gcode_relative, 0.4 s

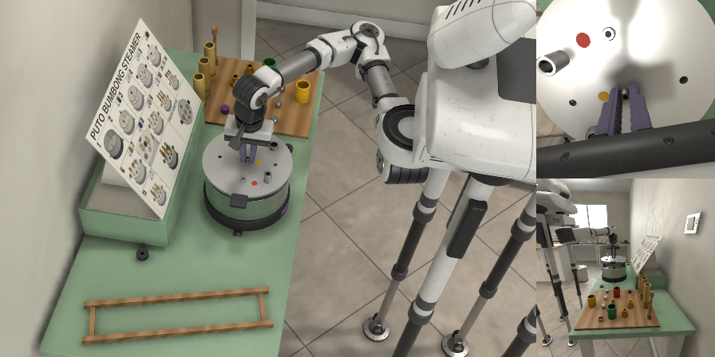R 601 -67 188, 0 0 -100, 100 3 0, 11. Base. Camera 422 1044 1481, 7 -63 -77, -98 -17 5

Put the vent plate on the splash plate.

G91 G1 X1.6 Y-20.1 Z-13.3 A0.2 B0.0 C-0.6 S0.0
